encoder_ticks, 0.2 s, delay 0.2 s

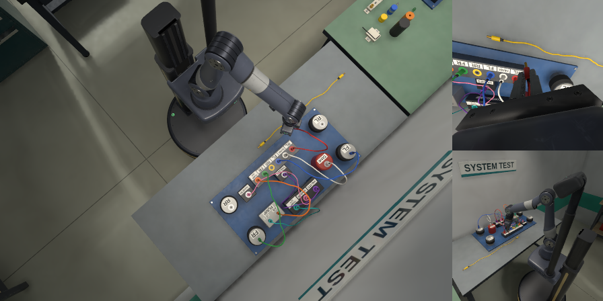R joints -18 21 96 1 57 -10, 450 134 158, 10 5 -99, -47 88 0, 12. Torso joints 500. Base. Camera 466 -250 1370, -10 10 -99, 68 73 0
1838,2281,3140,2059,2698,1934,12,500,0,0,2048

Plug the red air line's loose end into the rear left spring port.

1706,2350,3042,1952,2562,2280,0,500,0,0,2048
